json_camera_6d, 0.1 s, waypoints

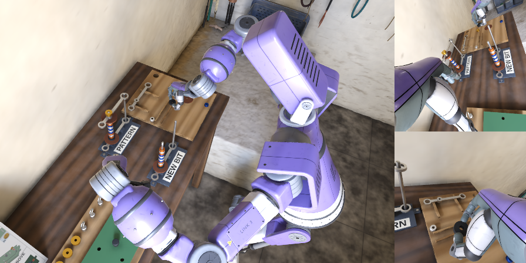R -101 -112 1357, -36 64 67, -39 -76 52, 12, tips 18 27 107, 17 65 108, 6 43 68, -10 41 60. L -223 147 983, -13 61 78, 14 79 -59, 96, tips 15 12 123, 21 -106 124, 4 -106 125, -13 -107 122. Base. Camera 1156, 13 -61 -78
{"right": {"position": [-0.101, -0.112, 1.357], "rotation": [-0.846, 0.076, -0.528, -0.391, -0.762, 0.517], "gripper": 0.012, "thumb": [0.018, 0.027, 0.107], "index": [0.017, 0.065, 0.108], "middle": [0.006, 0.043, 0.068], "ring": [-0.010, 0.041, 0.060]}, "left": {"position": [-0.223, 0.147, 0.983], "rotation": [0.981, -0.035, 0.193, 0.144, 0.794, -0.590], "gripper": 0.096, "thumb": [0.015, 0.012, 0.123], "index": [0.021, -0.106, 0.124], "middle": [0.004, -0.106, 0.125], "ring": [-0.013, -0.107, 0.122]}, "base": [0.000, 0.000, 0.000]}

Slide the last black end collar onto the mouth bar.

{"right": {"position": [-0.104, -0.109, 1.315], "rotation": [-0.776, 0.181, -0.605, -0.528, -0.712, 0.464], "gripper": 0.008, "thumb": [0.017, 0.028, 0.105], "index": [0.019, 0.061, 0.106], "middle": [0.006, 0.043, 0.068], "ring": [-0.010, 0.041, 0.060]}, "left": {"position": [-0.224, 0.146, 0.983], "rotation": [0.980, -0.041, 0.195, 0.150, 0.796, -0.587], "gripper": 0.096, "thumb": [0.015, 0.012, 0.123], "index": [0.021, -0.106, 0.124], "middle": [0.004, -0.106, 0.125], "ring": [-0.013, -0.107, 0.122]}, "base": [0.000, 0.000, 0.000]}
